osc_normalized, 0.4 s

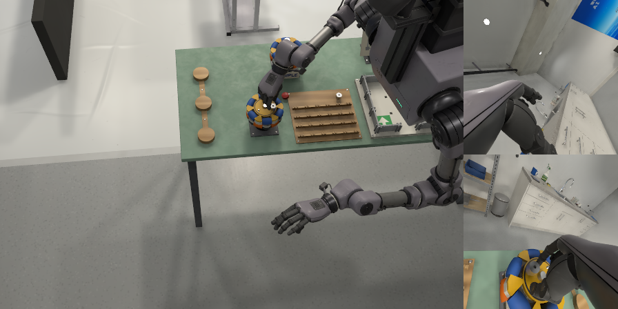R 294 -346 954, 0 0 -100, 83 55 0, 17, tips 15 26 124, 23 72 126, 5 43 74, -11 40 66, -27 38 60. L 485 216 1096, 72 25 -65, -69 13 -71, 96, tips 15 12 123, 26 -105 124, 5 -106 125, -16 -106 122, -40 -102 103. Base. Camera 877 717 2556, -19 -48 -86, -94 35 1

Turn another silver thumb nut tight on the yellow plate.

[-0.024, -0.067, -0.001, 0.000, 0.000, 0.000, 0.70, 0.000, 0.000, 0.000, -0.003, -0.015, -0.006, 0.000, 0.000, 0.000, 0.000, 0.000, 0.000, 0.000, 0.000, 0.000, 0.000, 0.000, 0.000, 0.000, 0.000, 0.000, -1.00, 0.000, 0.000, 0.000, 0.000, 0.000, 0.000, 0.000, 0.000, 0.000, 0.000, 0.000, 0.000, 0.000, 0.000, 0.000, 0.000, 0.000, 0.000]
